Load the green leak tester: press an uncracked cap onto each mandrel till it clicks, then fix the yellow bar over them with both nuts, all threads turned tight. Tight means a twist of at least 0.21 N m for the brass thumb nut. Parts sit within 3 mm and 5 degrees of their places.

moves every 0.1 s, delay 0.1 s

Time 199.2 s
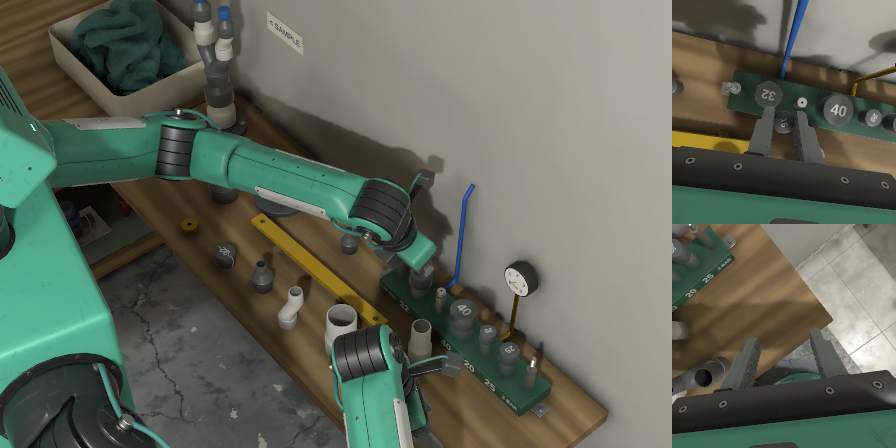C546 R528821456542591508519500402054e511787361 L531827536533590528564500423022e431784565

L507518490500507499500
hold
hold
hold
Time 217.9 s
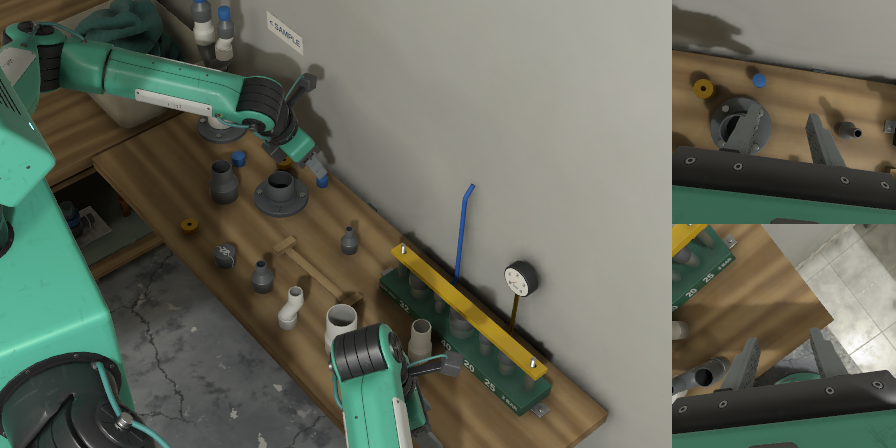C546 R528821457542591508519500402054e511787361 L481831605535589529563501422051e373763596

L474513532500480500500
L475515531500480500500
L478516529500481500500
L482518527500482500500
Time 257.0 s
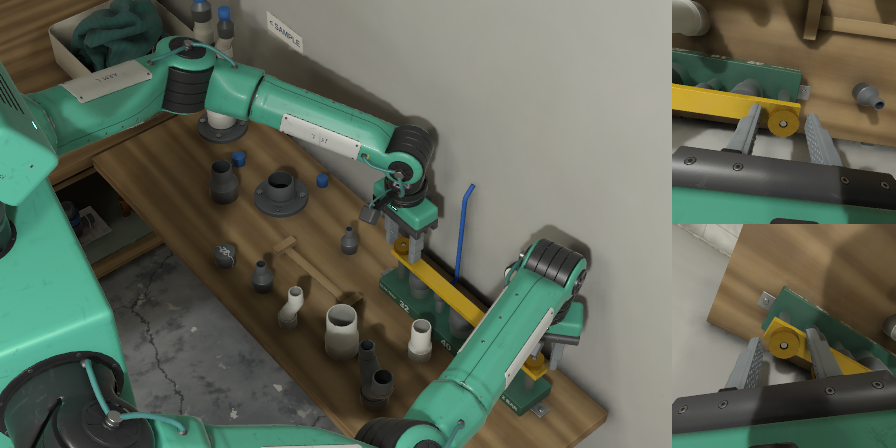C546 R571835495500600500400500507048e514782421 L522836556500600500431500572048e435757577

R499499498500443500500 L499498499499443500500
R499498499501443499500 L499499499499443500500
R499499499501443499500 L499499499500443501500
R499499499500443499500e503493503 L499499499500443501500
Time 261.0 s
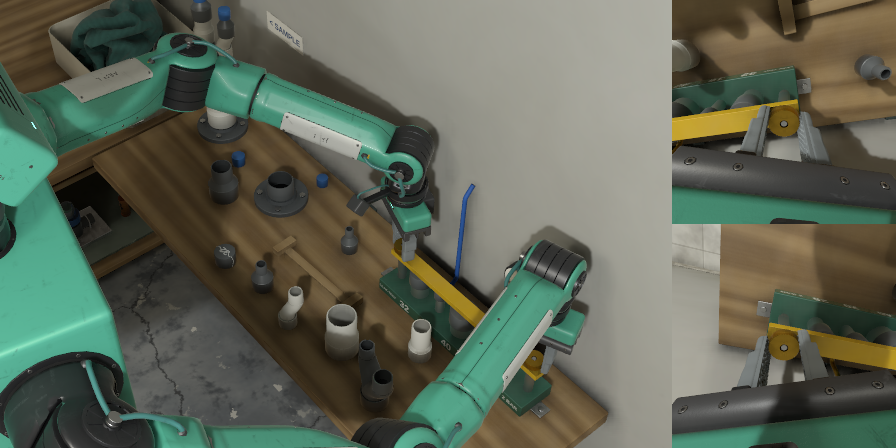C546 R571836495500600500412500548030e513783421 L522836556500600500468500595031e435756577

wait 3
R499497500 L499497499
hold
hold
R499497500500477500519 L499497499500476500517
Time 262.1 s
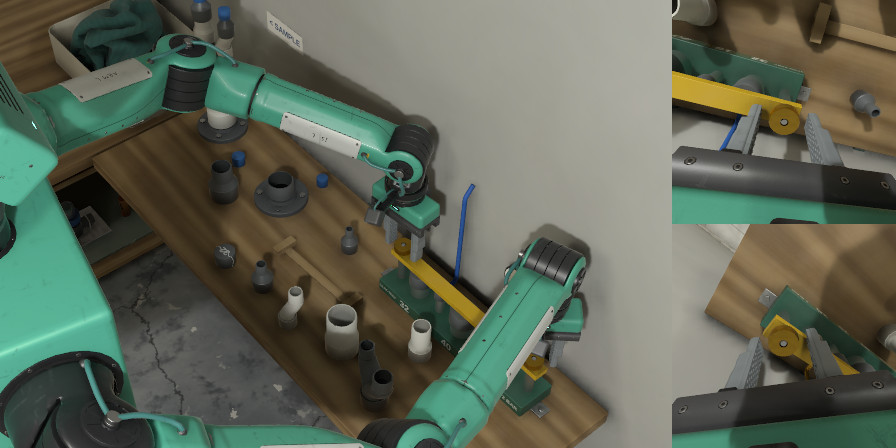C546 R571835495500600500400500496048e515780420 L523835556500600500423500564048e435756577

R499499499501444500500 L499499499500444501500
R498499499501443499500 L499499499500443500500
R499498499500444499500 L499499500500443500500
R499499499500443499500 L499499499500443500500
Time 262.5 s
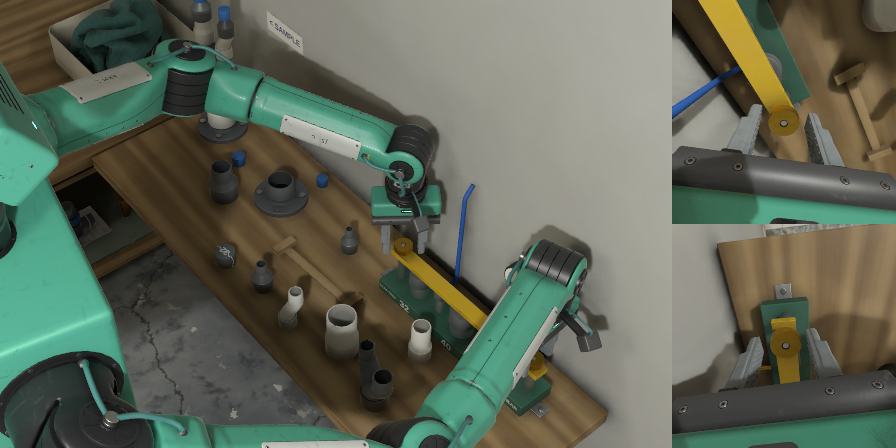C546 R571835495500600500435500424048e517778418 L522836556500600500401500487048e434758576

R499498500500450500460 L499499499500450500460
R498499499500489500460 L499499499500489500460
R499498499500531500462e495505507 L499498500500531500460
R499498501501553500500 L499499499500553500471
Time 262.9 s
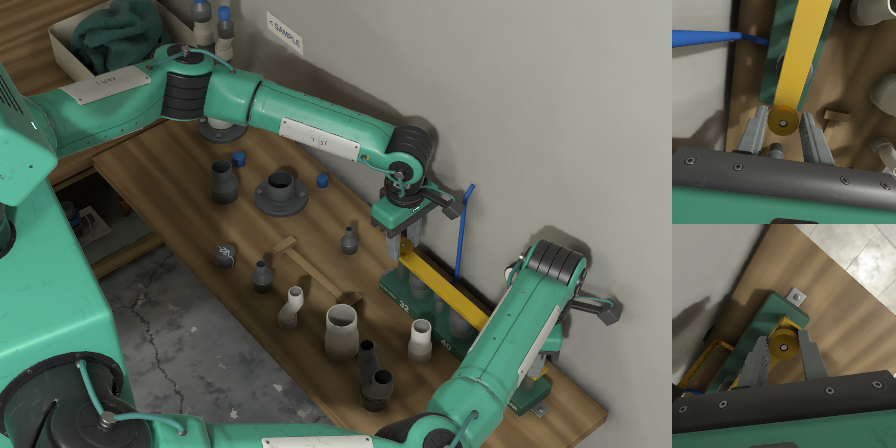C546 R571835495500600499487499401031e519775417 L523836556500600500424500435029e434760576

R499498501501558500500 L499499499500557500500
R499498501501559500500 L499499499500558499500
R499498501501558500500 L499499499500557499500
R499498501501558501500 L499499499500557499500
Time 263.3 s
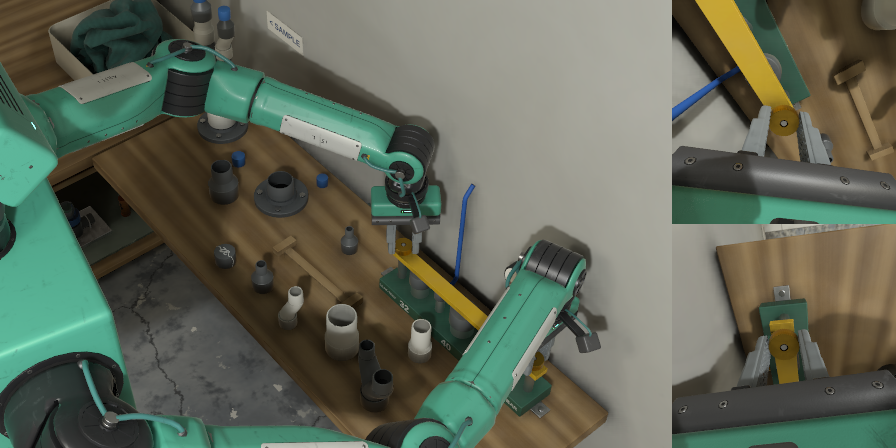C546 R571835495500600499420500440031e517779419 L522836556500600500400500510029e435758576

R499498501501559501500 L499499499500557499500
R499498501501559501500 L499499499500557499500
R500498501500551500517e493505512 L499499499500550499519
R500498501500512500500 L499499499500512499500
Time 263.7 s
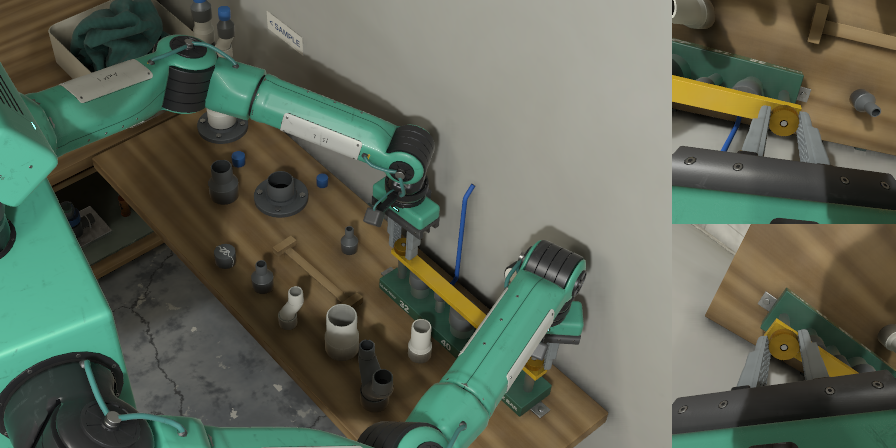C546 R571835495500600500402500519031e514781420 L522836556499600500440499580029e435756577

R499498501501470500500 L499498500500469500500
R499499499501448500500 L499498500500447500500
R499499498500444500500 L499499499500443500500
R499499499500443499500 L499499499500443500500
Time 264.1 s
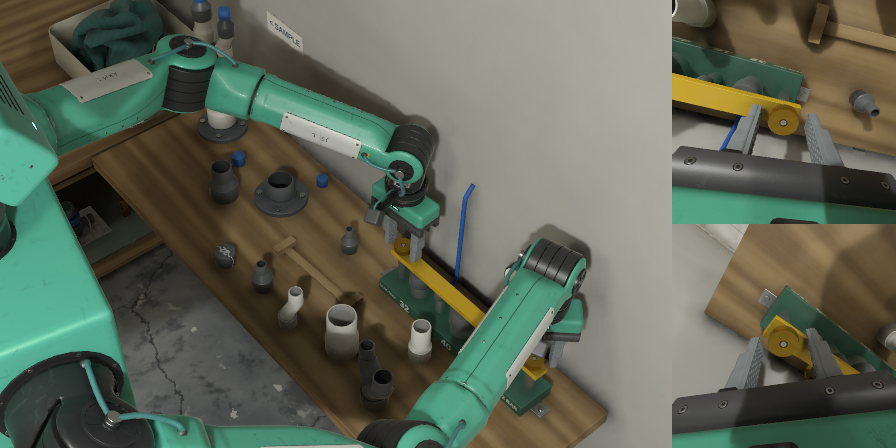C546 R571835495500600500400500497048e515781420 L522836556500600500424500565048e435757577

R499498500500443499500 L500499500500443500500
R498499499500444500500 L499499500500443500500
R499499499500443500500 L499499499499443500500
R499499499501443499500e502495501 L499499499499443500500
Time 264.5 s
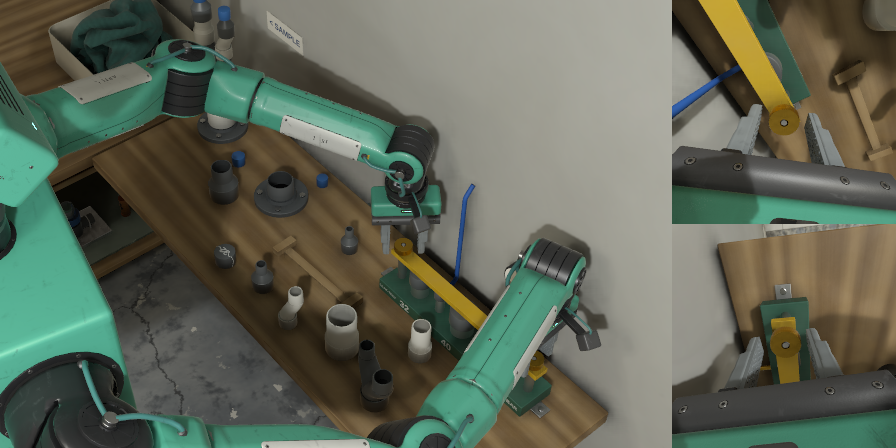C546 R571835495500600500435500424048e518777418 L522836556500600500401500487048e434759576

R499498499501450499460 L499499499500450500460
R498499499500490500460 L499499499501490500460
R499499499500532500460 L499498499500532500462
R499499501500553500500 L499499499500553500500
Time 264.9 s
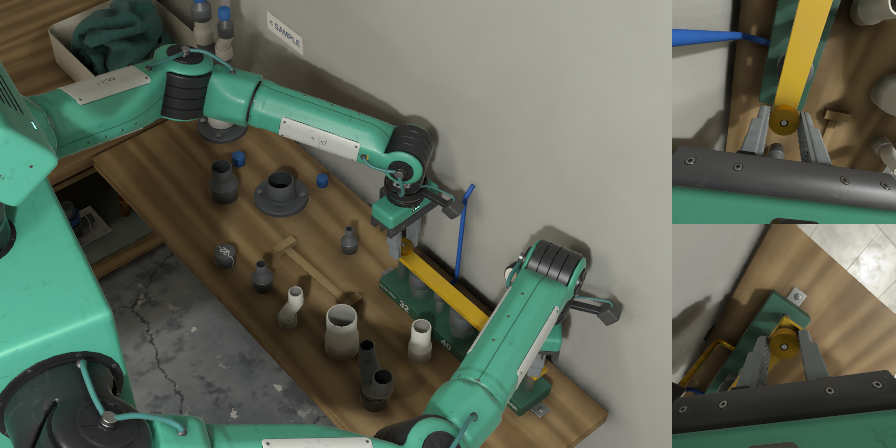C546 R571835495500600500486500401030e519776417 L522836556500600500423500436031e434760576

R499499501500558501500 L499499499500558499500
R499498501501558500500 L499498499500557499500
R499498501501559500500 L499498499500558500500
R500498500500558500500e492507510 L499498499500557499500
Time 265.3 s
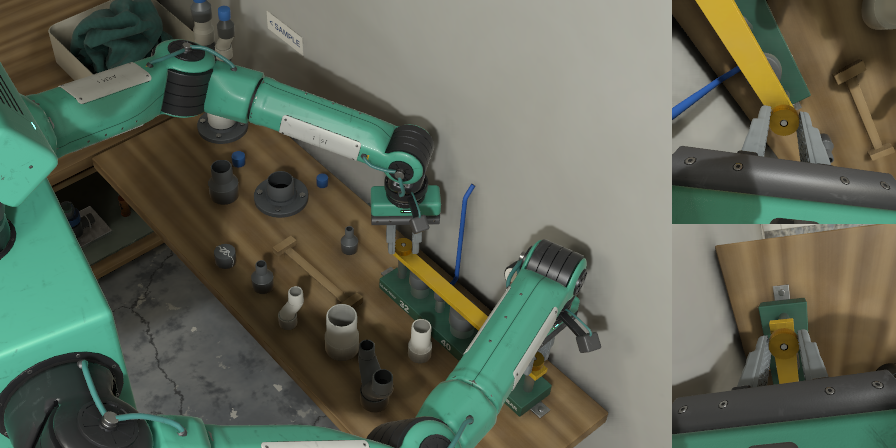C546 R571835495500600500420500440030e517778418 L522836556500600500400500510029e434758576

R500498500500558500500 L499498499500557499500
R500498500500558501500 L499498499500556499500
R500498500500555501500 L499498499500554499500
R499498500500535500500 L499498499500534499500
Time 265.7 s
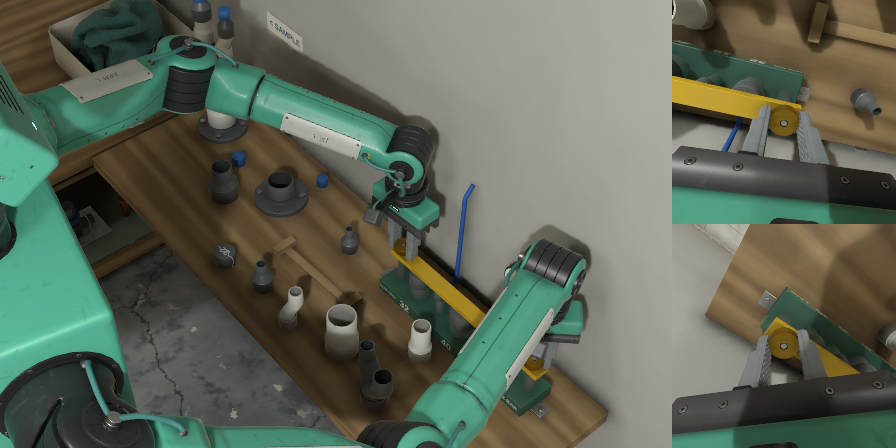C546 R571835495500600500402500519029e514782421 L522836556500600500441500581029e435756577

R499498500501515500500
hold
hold
R499498500500478500519 L499498499500478500519
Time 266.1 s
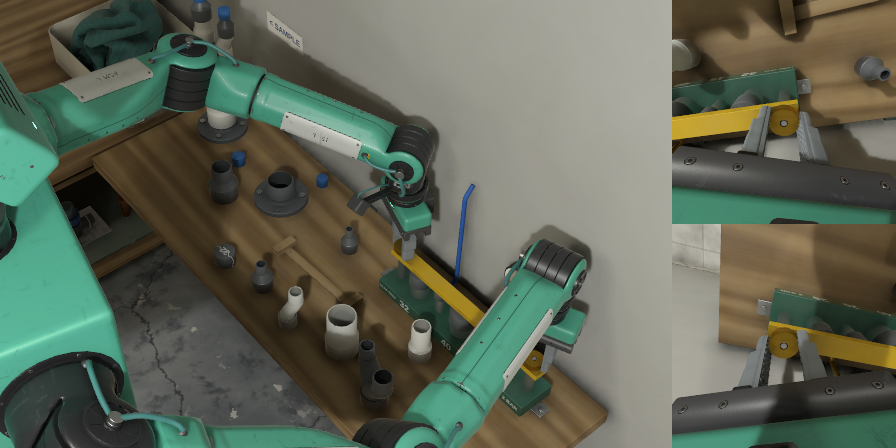C546 R571835495500600500412500547029e513783421 L522836556500600500467500594029e435756577

R499498500500455500500 L499498499500454500500
R499498500501445499500 L499499499500444500500
R499500498501444499500 L499500500500444500500
R499499499500444500500e503492501 L499499499500444500500
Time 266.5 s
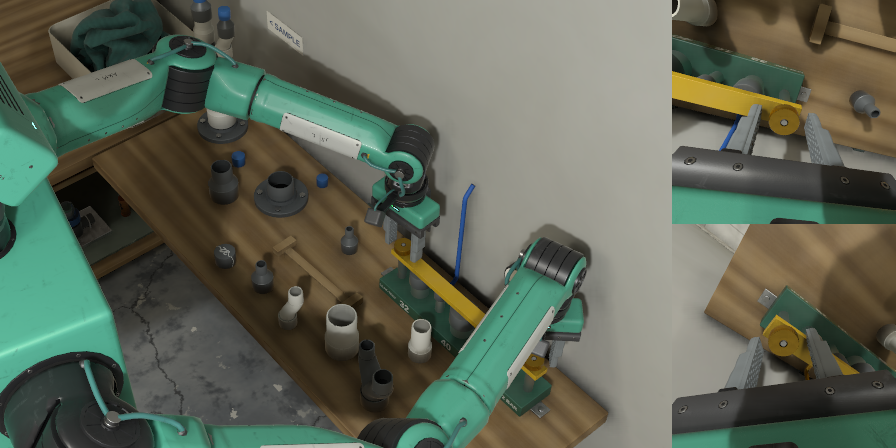C546 R571835495500600500400500496048e515780420 L522836556500600500423500564048e435757577

R499498499500444500500 L499498499499444500500
R498499499500443499500 L499499500499443500500
R499499499500443499500 L499500500500443500500
R499499499500444500500 L499499499500443500500
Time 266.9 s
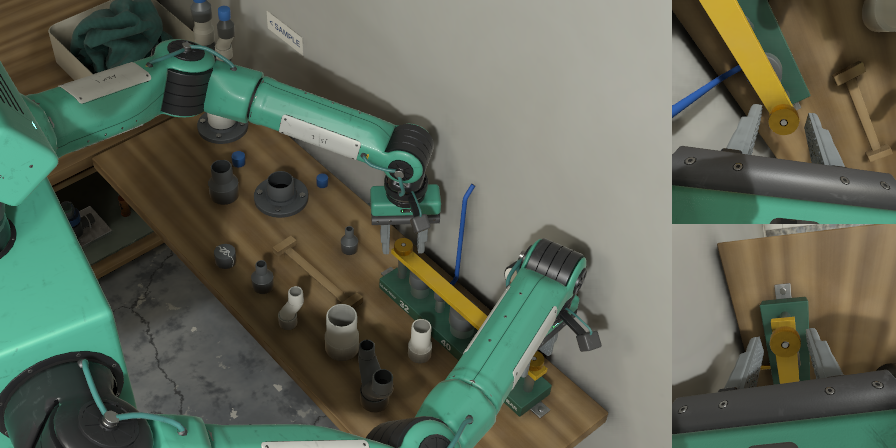C546 R571835495500600500435500424048e517778418 L522836556500600500401500487048e434759577

R499498499500451500460 L499499499500450500460
R499499499500489500460 L499499500500490500460
R499498499501531500460e496506506 L499499499500532500460
R499499501501553500469 L499498499500552500500
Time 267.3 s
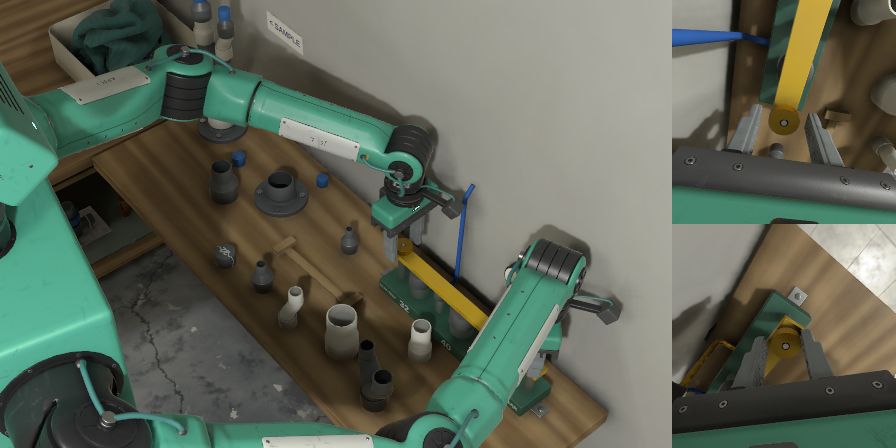C546 R571835495500600499486499401031e519775417 L522836556500600500423500436048e434760576

R499499501500558500500 L500498500500557500500
R499499501500558500500 L499499500500557499500
R499499501501558500500 L499500499500557499467
R499499501501559500500 L499500499501557500500
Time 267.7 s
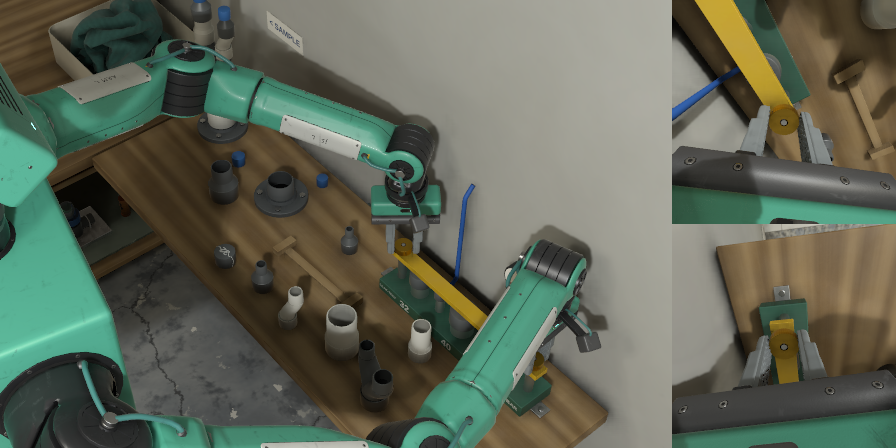C546 R571835494500600499420500440029e517778419 L522835556500600500401500510032e434758577

R499499501501556501500 L499499500501554499500
R500499501500537500500 L499499500500534499500
R500499500500516500500
L499499500500503500500
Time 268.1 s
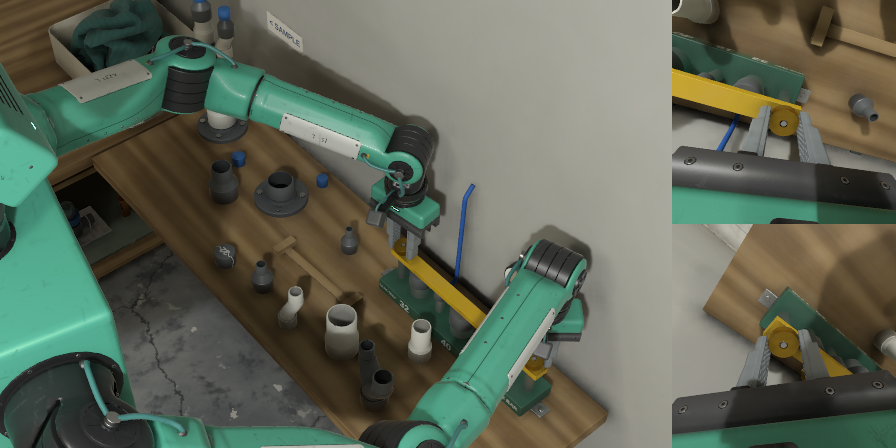C546 R571835495500600500400500505031e515781420 L522836556500600500430500571029e435757577

hold
hold
R499499499500524500500
R499499499500543500500e493505509
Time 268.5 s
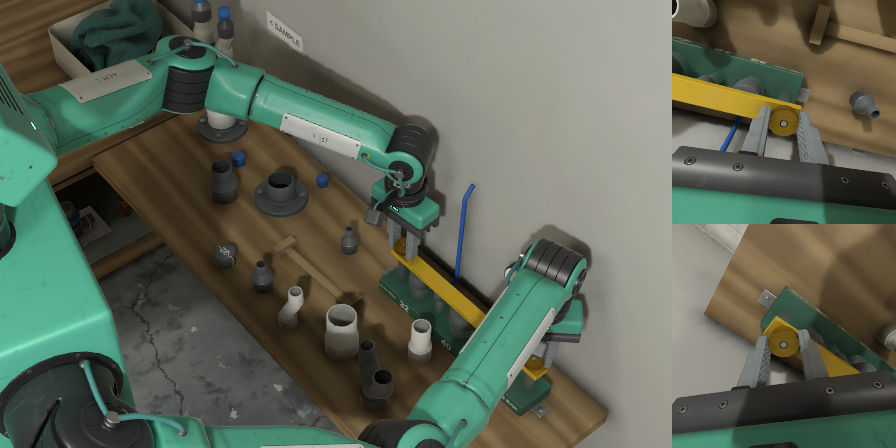C546 R571835495500600500400500508031e515781420 L522836556500600500431500572029e435757577

R499499499500533500500
R499499499500513501500
hold
hold
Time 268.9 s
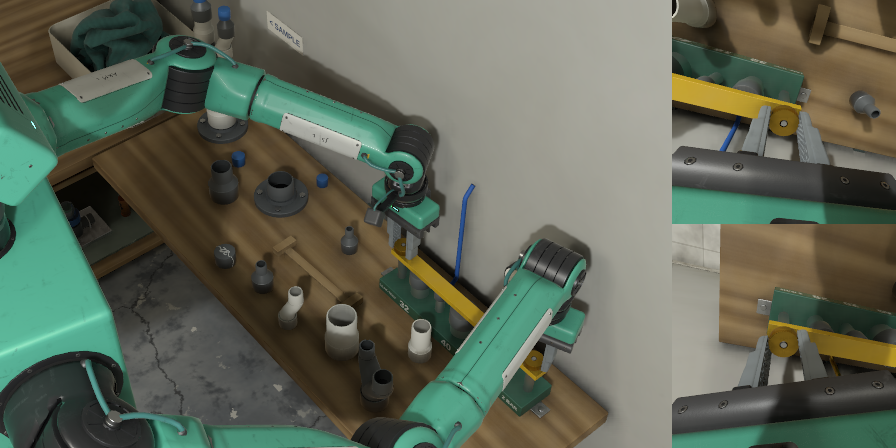C546 R571835495500600500412500548029e513783422 L522836556500600500431500572029e435757577

hold
hold
R499500499
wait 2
R499500499500477500519
R498500499500454500500
R499500499500443499500
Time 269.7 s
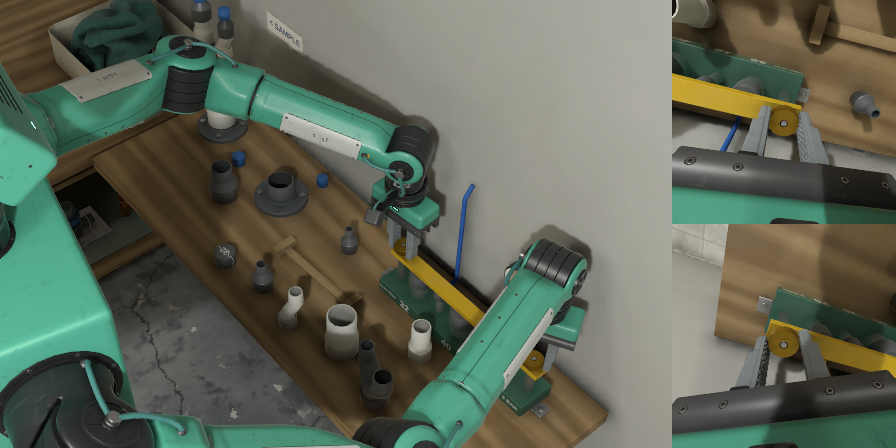C546 R571835495500600500404500528044e513782421 L522836556500600500431500572029e435757577

R499499499500443499500
R499499499500443500500
R499498500500450500460
R499498499500490500460
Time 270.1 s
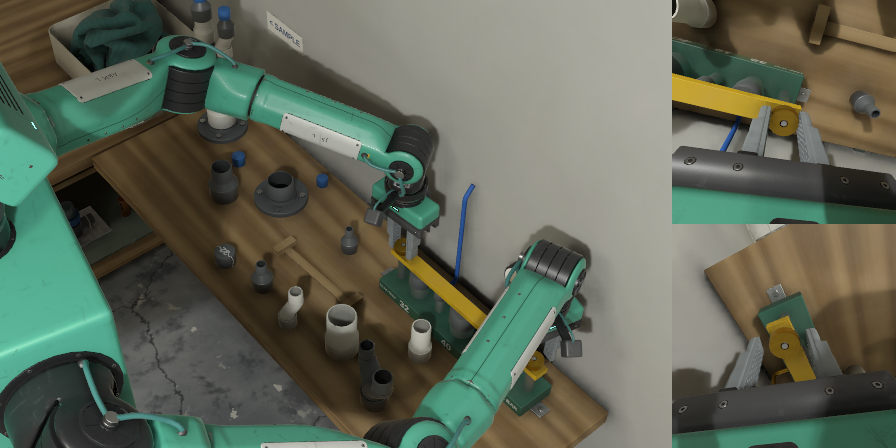C546 R571835495500600500414500449048e516779419 L522836556500600500431500572029e435757577

R499499499500531500460e495505507
R498499499501552500500
R498500499500553501460
R500499499500535500500
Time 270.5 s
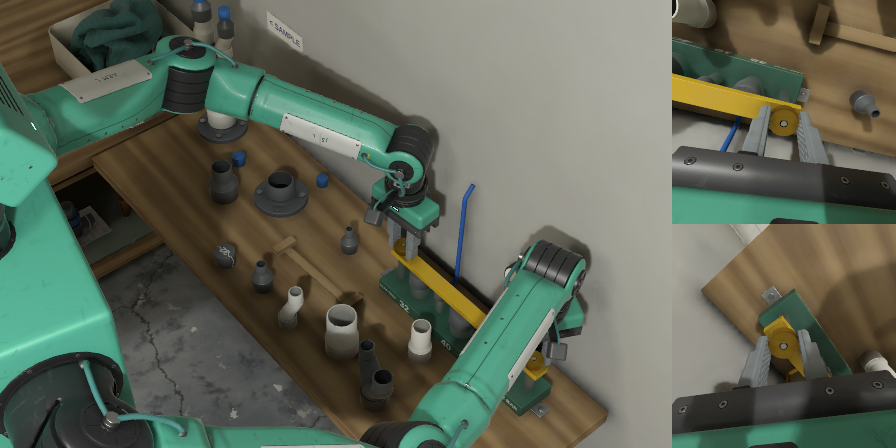C546 R571835495500600500401500488031e515780419 L522836556500600500431500572029e435757577

hold
hold
hold
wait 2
R499499499500524500500
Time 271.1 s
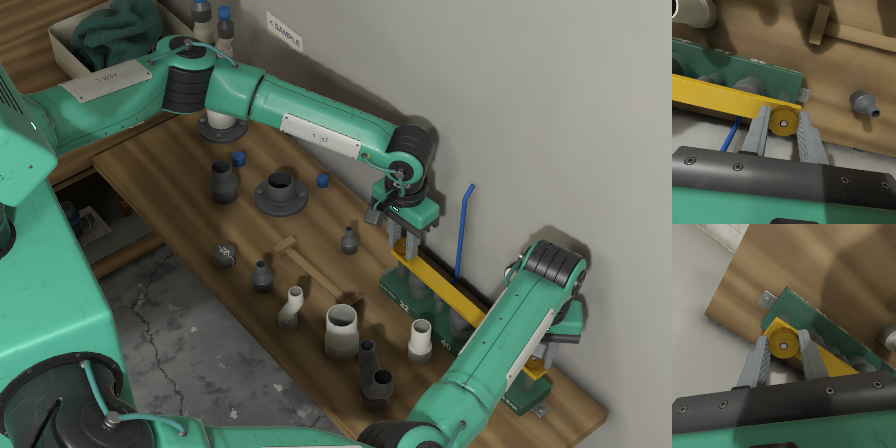C546 R571835495500600500400500508031e515781420 L522836556500600500431500572029e435757577

R499499499500543501500
R499499500500533501500
R499499500500512500500
hold
